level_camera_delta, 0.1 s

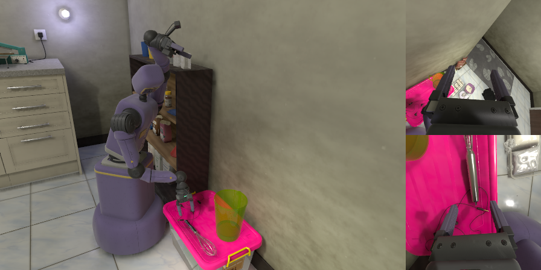R -60 883 1093, 19 93 -32, -85 0 -52, 61. L -71 102 1103, 84 27 -48, -34 -42 -84, 68. Camera 1219, 1 39 92, 100 -3 0

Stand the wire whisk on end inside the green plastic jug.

R501519492501500499484 L500501500
